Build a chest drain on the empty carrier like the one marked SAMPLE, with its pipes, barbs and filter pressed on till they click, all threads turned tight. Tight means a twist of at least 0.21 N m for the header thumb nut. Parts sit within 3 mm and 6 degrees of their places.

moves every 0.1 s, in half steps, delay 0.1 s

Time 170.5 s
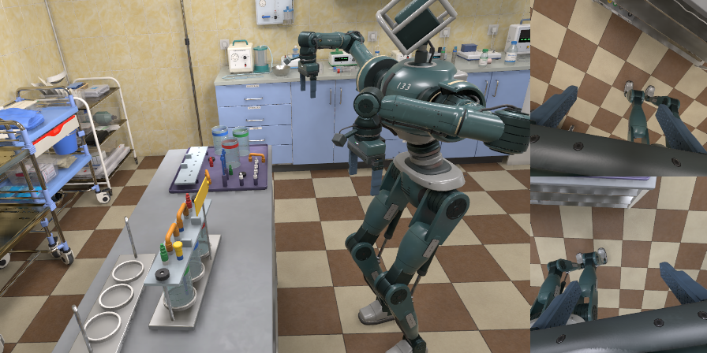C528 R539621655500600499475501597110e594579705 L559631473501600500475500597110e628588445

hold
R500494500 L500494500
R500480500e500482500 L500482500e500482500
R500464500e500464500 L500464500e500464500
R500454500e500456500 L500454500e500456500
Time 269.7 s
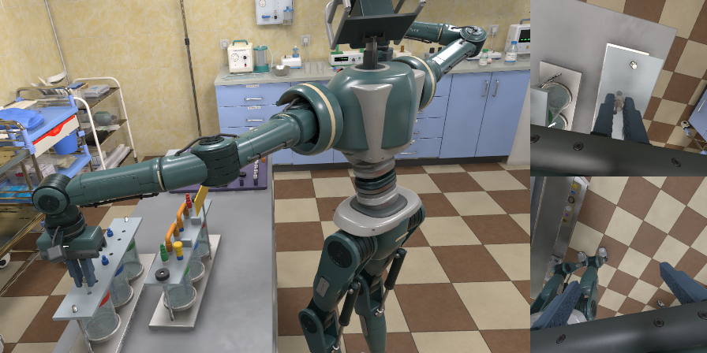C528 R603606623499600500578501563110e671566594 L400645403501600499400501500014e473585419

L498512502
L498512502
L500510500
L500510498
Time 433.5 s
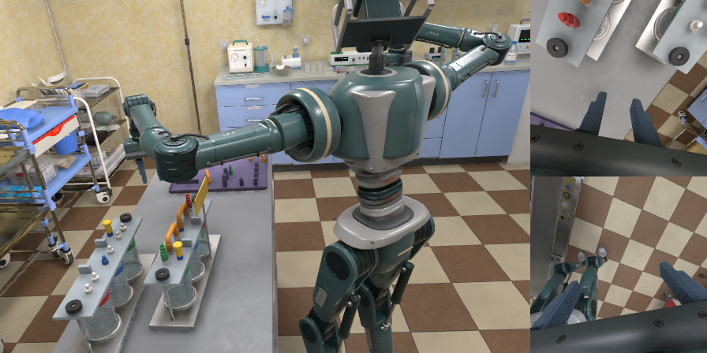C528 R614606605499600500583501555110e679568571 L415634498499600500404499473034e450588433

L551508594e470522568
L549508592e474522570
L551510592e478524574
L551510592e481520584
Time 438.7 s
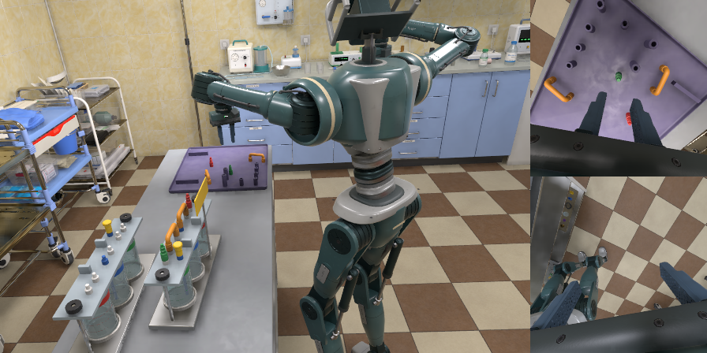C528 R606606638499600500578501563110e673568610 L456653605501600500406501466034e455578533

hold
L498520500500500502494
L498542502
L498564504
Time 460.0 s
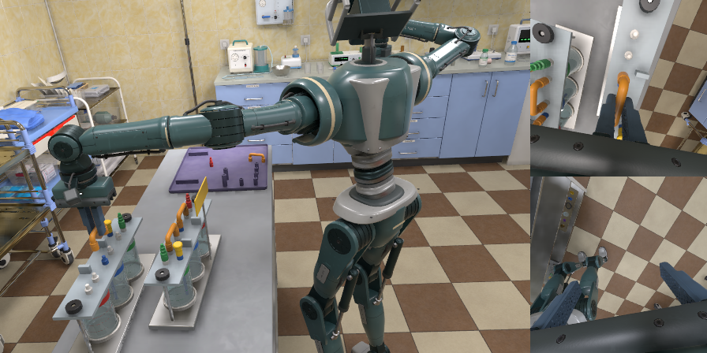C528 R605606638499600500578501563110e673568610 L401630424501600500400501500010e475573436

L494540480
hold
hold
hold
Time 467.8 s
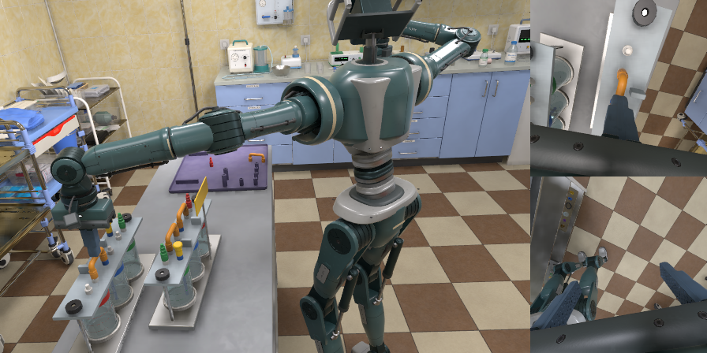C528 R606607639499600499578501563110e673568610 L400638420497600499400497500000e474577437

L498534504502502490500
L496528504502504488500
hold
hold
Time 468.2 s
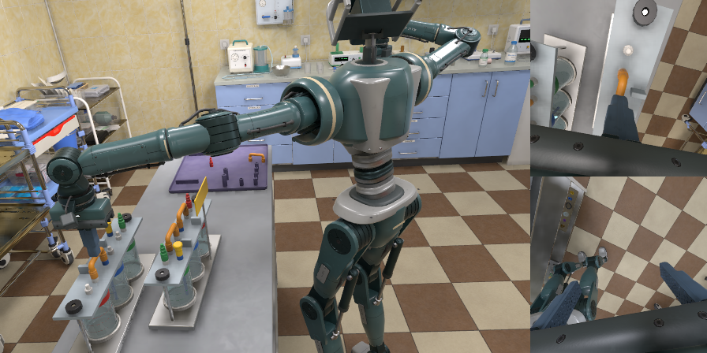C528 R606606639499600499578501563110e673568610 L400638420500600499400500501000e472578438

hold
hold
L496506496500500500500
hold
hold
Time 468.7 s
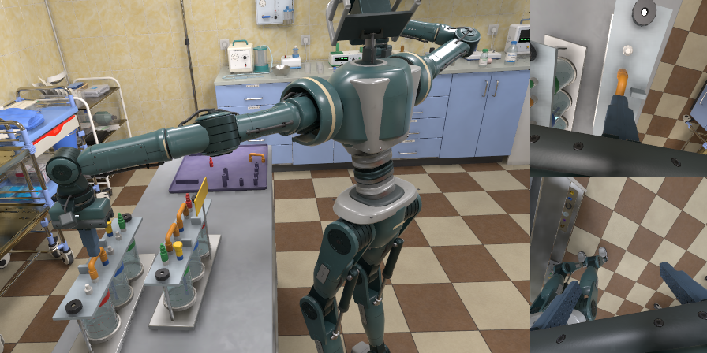C528 R606606638499600500578501563110e673568610 L400638420500600499400500501000e472578438

hold
L498502500
hold
hold
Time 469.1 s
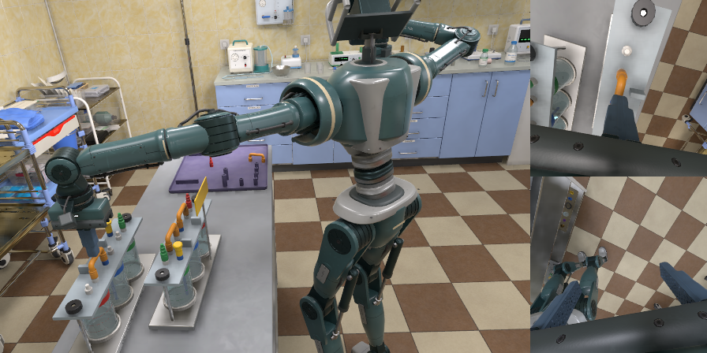C528 R606606638499600500578501563110e673568610 L400638420500600499400500501000e472578438

hold
L500502500500500500528
hold
hold
hold
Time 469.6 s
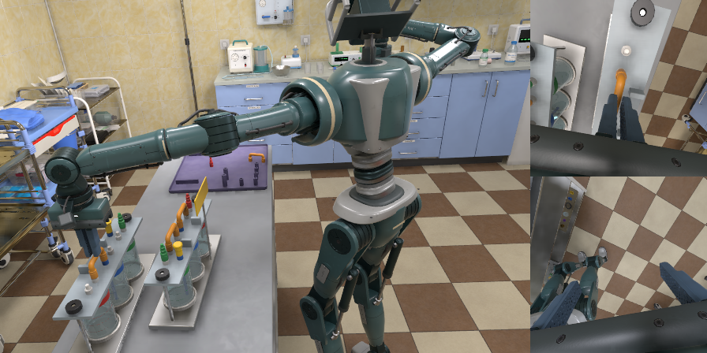C528 R605606638499600500578501563110e673568610 L400638420500600499400500501016e472578438

hold
hold
hold
L500518502502500498500
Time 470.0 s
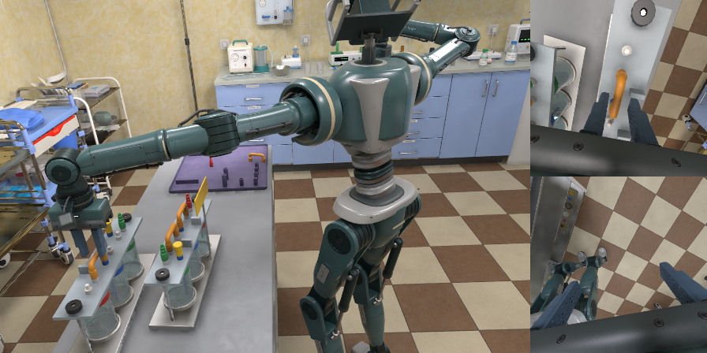C528 R605606638499600500578501563110e673568610 L400638420500600499400500501028e472578438

L502546504502500496500
L500548506
L500522502
hold
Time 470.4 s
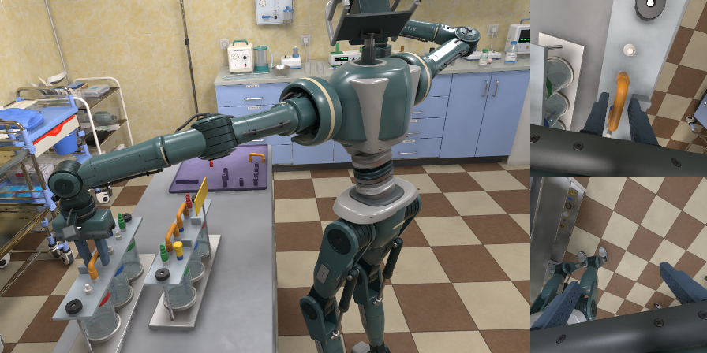C528 R605606638499600500578501563110e673568610 L400646420502600500400502501028e470580439

hold
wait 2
L500502500500500500472
hold
L502502500
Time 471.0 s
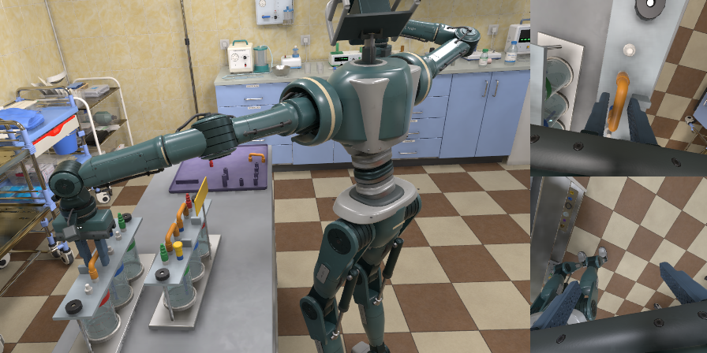C528 R605606638499600500578501563110e673568610 L400646420501600500400501501018e471580439

hold
hold
L498502500500502500500
hold
hold
hold
L498500500
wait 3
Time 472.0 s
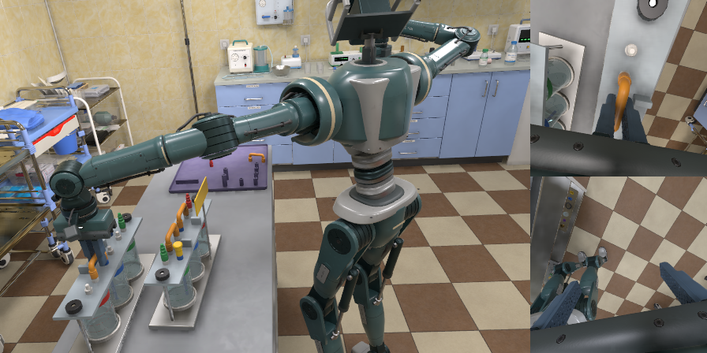C528 R606606638499600500578501563110e673568610 L400646420502600500400502501011e471580439

L496498500
hold
hold
L500500500500500500500
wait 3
L498500500500500500518
hold
hold
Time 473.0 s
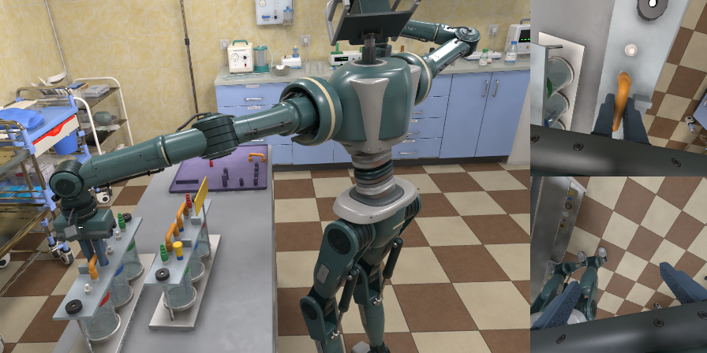C528 R605606638499600500578501563110e673568610 L400646420502600500400502501022e471580439

hold
hold
L500490500
L500476502500502500500
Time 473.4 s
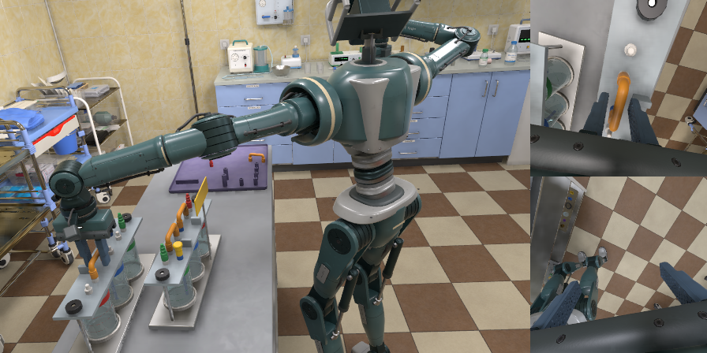C528 R605606638499600500578501563110e673568610 L400645420502600500400502501029e471580439

L500456514
L504440532500498500500
L508452562500494500500
L513476592500490500500
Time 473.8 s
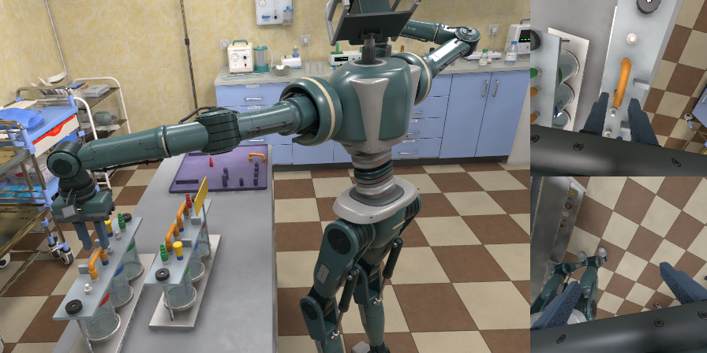C528 R605606638499600500578501563110e673568610 L401634428502600500400502499029e474575437

L515494606502488500500
L517500608502486500500
L519502606502486500500
L521506606502486500500e494504502
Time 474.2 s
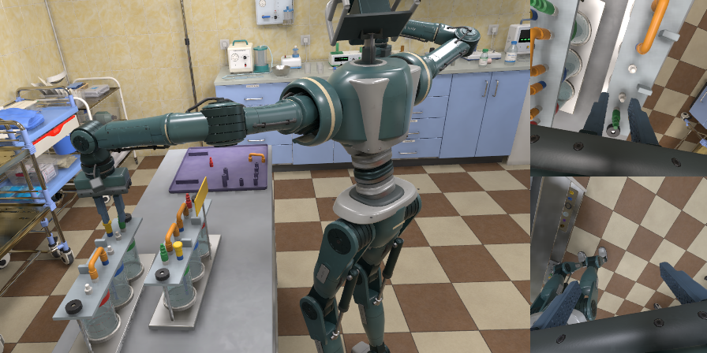C528 R605606638499600500578501563110e673568610 L404634451501600500401501490029e477571436

L521508606500484498500
L523508608500482498500
L525510606500482500500
L525512606502480500500
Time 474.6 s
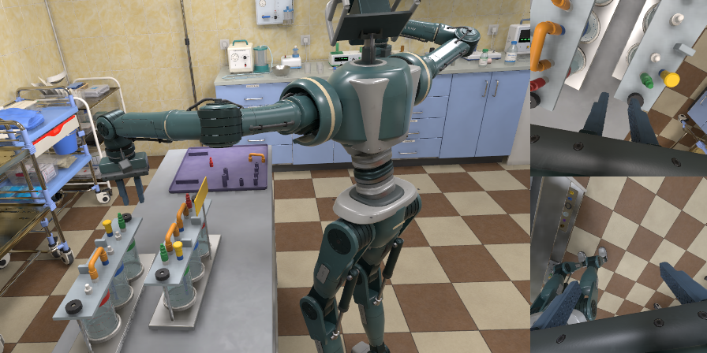C528 R605606638499600500578501563110e673568610 L409635472502600500402501479029e475573437

L525512604502480500500
L529512604500480500500
L531512604500480500500
L531512602500478500500
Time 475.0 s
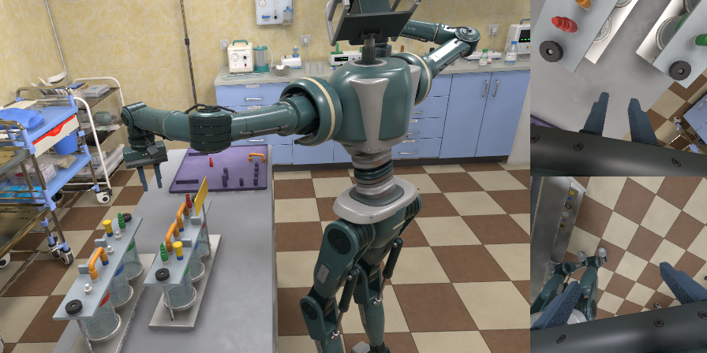C528 R605606638499600500578501563110e673568610 L414638495501600500406501465029e468577442

L531512602500478500500
L533514602500478498500
L535514602500478498500
L537514602500478500500
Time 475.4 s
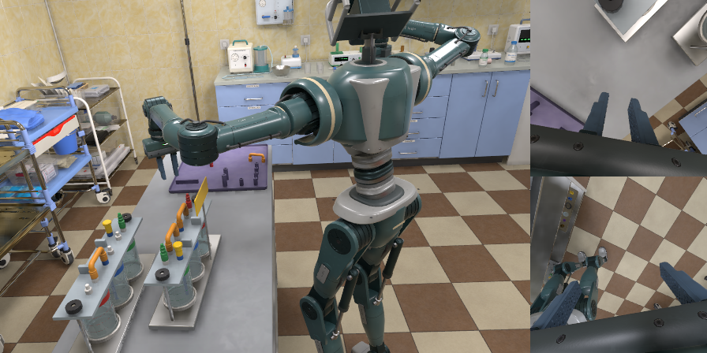C528 R605606638499600500578501563110e673568610 L423642520501600500415501448029e457592454

L537514600500478502500e464550572
L539514600500478500500
L541514600500478500500
L543516598500478500500
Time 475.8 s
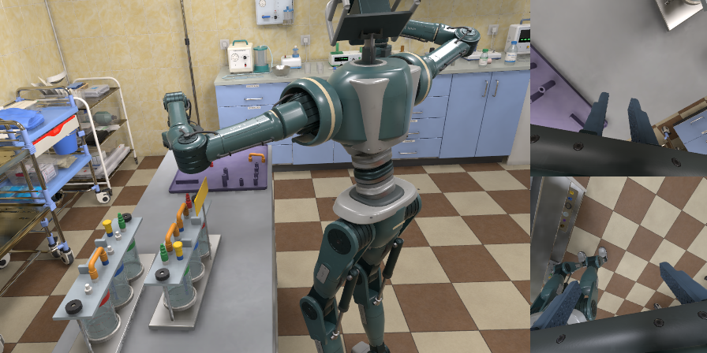C528 R605606638499600500578501563110e673568610 L431645542500600500425500434029e450603471

L543514598500478500500
L543516596500480500500
L545516596500480500500
L549518596500480500500e499514590
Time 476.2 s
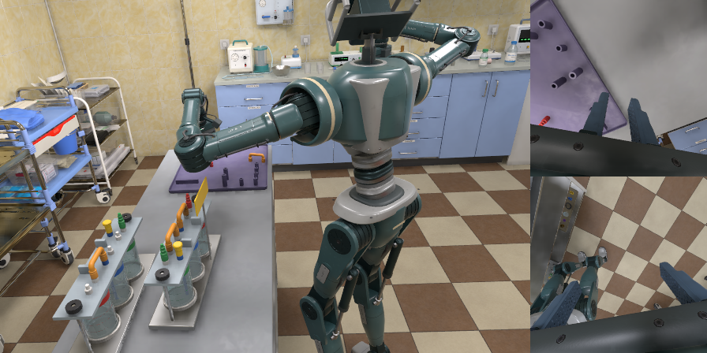C528 R605606638499600500578501563110e673568610 L439648561500600500435500424029e448609486

L549516596500480502500e503504588
L549516594500480502500
L551520594502480500500
L553520594502482500500
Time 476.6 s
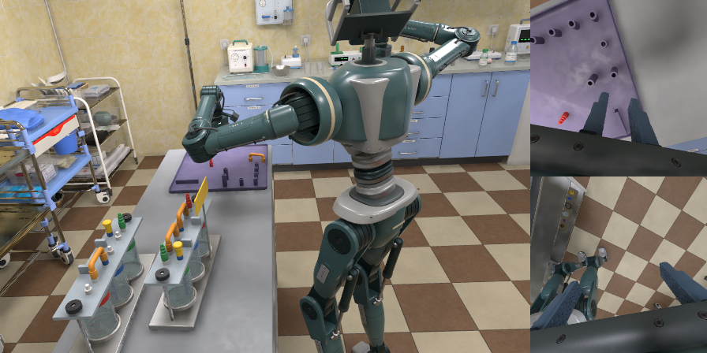C528 R605606638499600500578501563110e673568610 L450652582500600499447499415029e449612507

L553520592500484500500
L553522590500484500500
L555524590500484500500
L555526588500484500500
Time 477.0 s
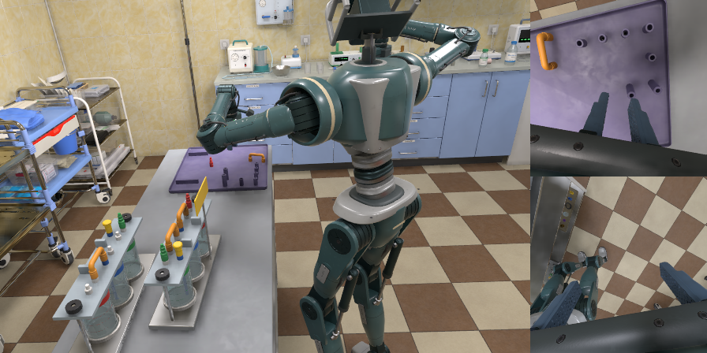C528 R605606638499600500578501563110e673569610 L462657602500600499459499409029e456614527

L557530588502486502500
L557532586502488502500
L555538582502490500500
L552544578502490500500
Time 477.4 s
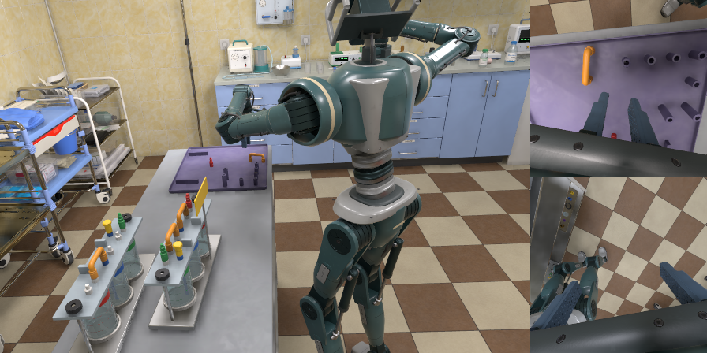C528 R605606638499600500578501563110e673568610 L474664622500600499468499405029e468614546

L540548560500492500500
L524544536
L510528516
L502512506
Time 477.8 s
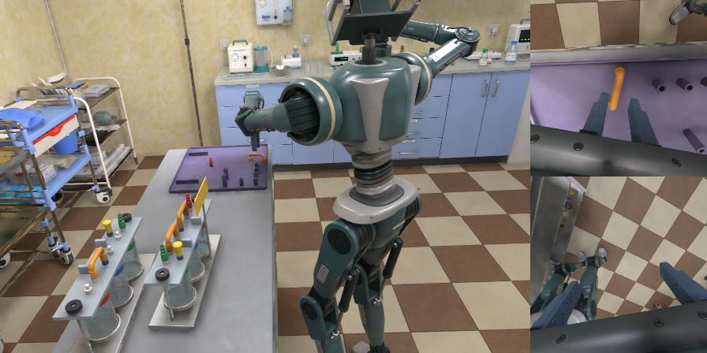C528 R605606638499600500578501563110e673568610 L482674633500600499473499404029e484614559

L500502502502500500500
L500500500
hold
hold
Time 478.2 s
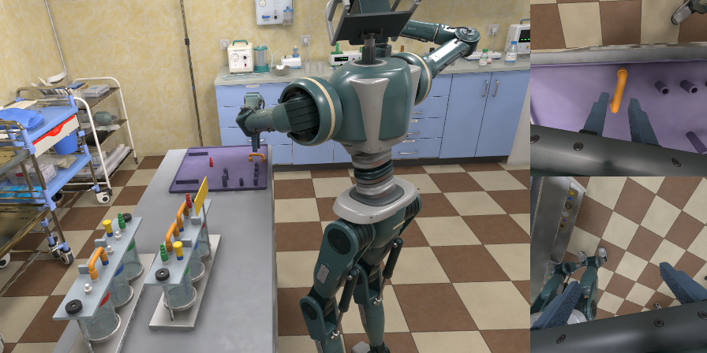C528 R605606638499600500578501563110e673569610 L482674633500600499473499404029e484614559

L498514502
L496532502500498500500
L498540502
L498538502
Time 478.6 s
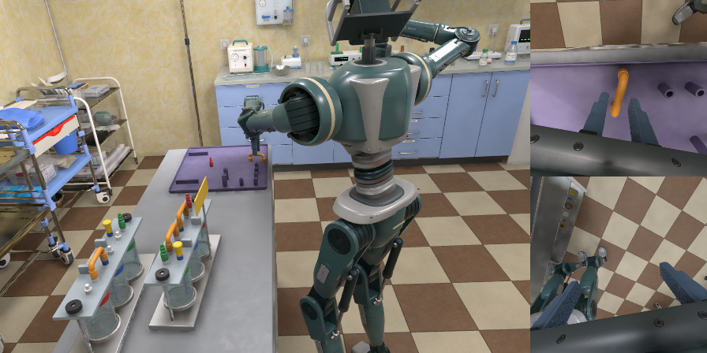C528 R605606638499600500578501563110e673569610 L482679633500600499473499404029e485615559

L500524500
hold
hold
hold
L498500500500500500471
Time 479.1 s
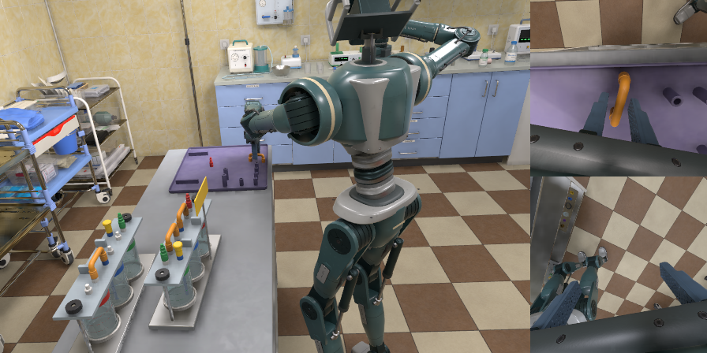C528 R605606638499600500578501563110e673569610 L482683633500600499473499404029e487616560

hold
hold
hold
hold
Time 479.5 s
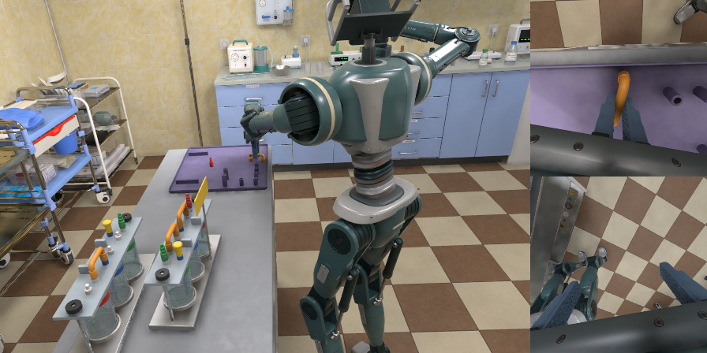C528 R605606638499600500578501563110e673569610 L481683633500600499473499404011e487616560

hold
L502496500
L502488500
L496470494
L490444478500502500500
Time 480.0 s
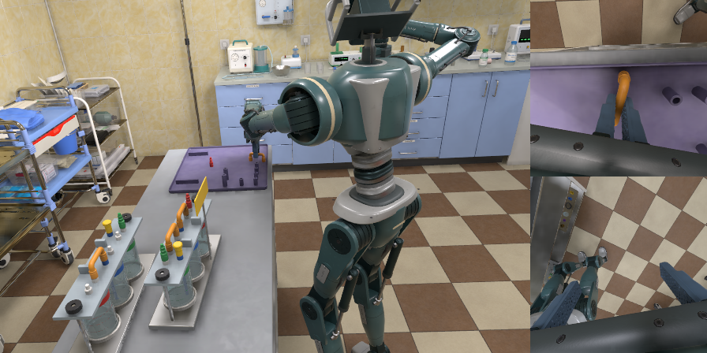C528 R605606638499600500578501563110e673569610 L482681633500600499473499404010e485616559

L482428456500506500500
L472430432500508500500
L465440418498510498500e428508426
L463450410498512498500
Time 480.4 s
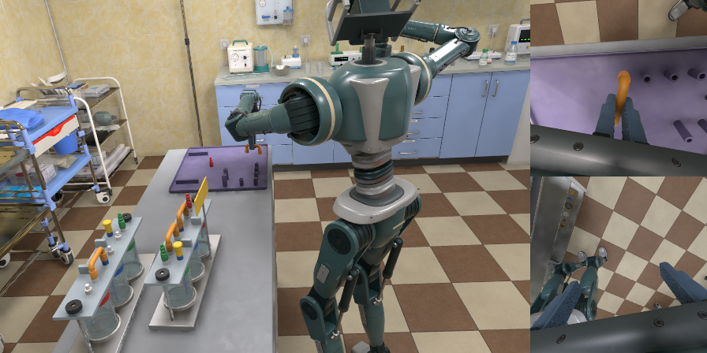C528 R605606638499600499578501563110e673569610 L477666622499600501469500405010e469616546

L461458406498514500500
L459464404498516500500
L457466402498518498500e443480410
L457468400498518498500e447470406
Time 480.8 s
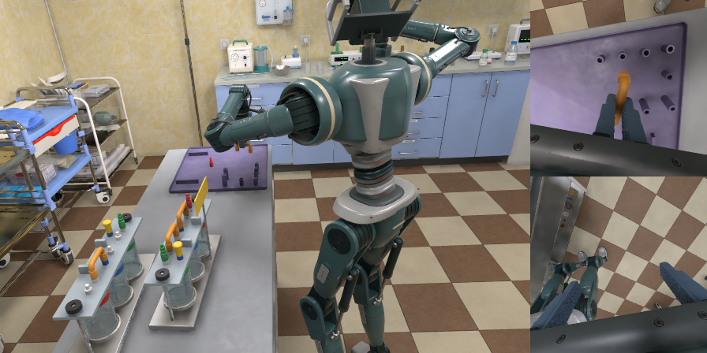C528 R605606638499600499578501563110e673569610 L469657605499600501460500408010e459616532

L457470400498520498500
L457474400498522498500
L457476402498522498500
L457476400500522500500
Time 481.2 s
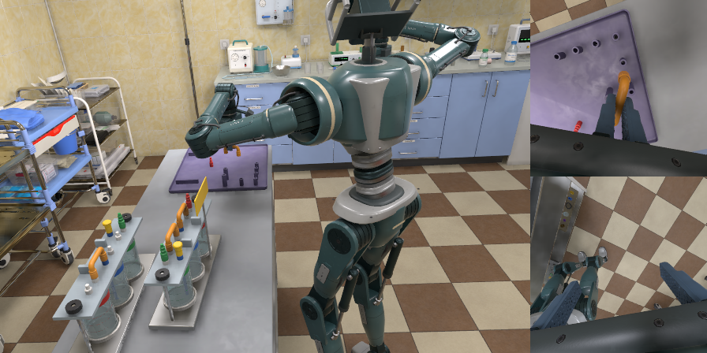C528 R605606638499600500578501563110e673569611 L460650583500600500447500415010e449611511

L457476400500522500500
L457478400498524500500
L457478400498524500500
L457480402500524500500
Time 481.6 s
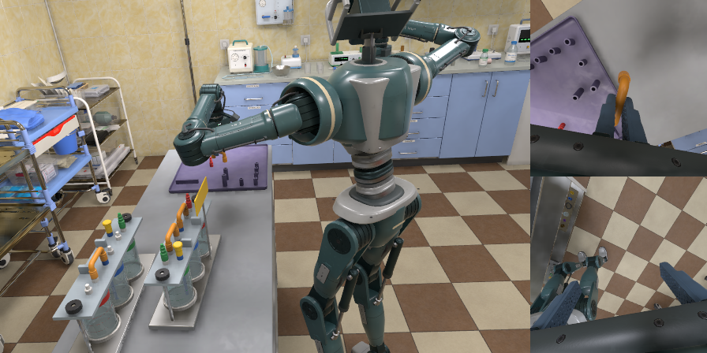C528 R605606638499600500578501563110e673569611 L451645561500600500433500426010e447605488

L457482402500524498500
L455480402500524498500
L455480400500524500500
L457482400500524500500
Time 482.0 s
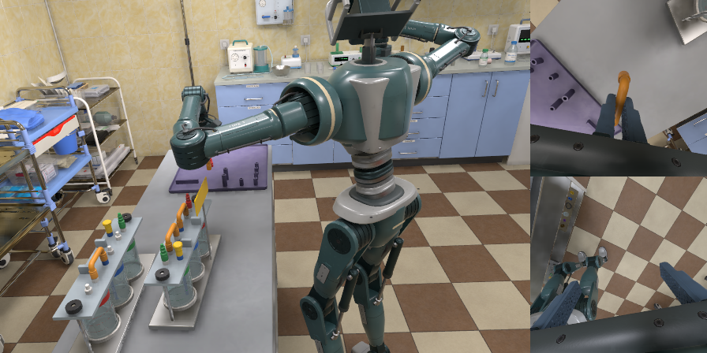C528 R605606638499600499578501563110e673569611 L441641539500600500420500439010e451597466

L457482400500526500500
L455480400500526500500
L457480402500524500500
L457482402500522500500
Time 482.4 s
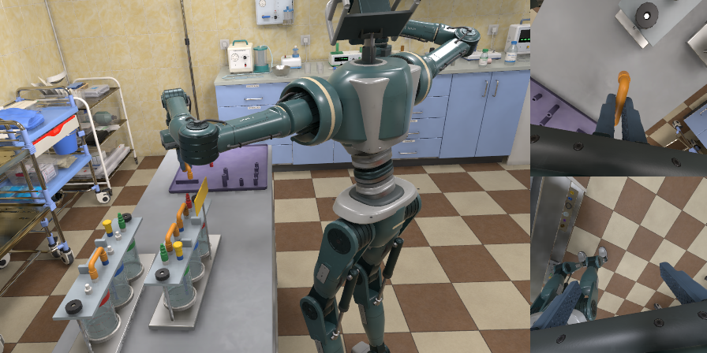C528 R605606638499600500578501563110e673568611 L430636514501600500409501458010e464583445

L457482400500522502500
L455482400498524502500
L455480400498522500500e534482474
L457482400500522500500e530488478
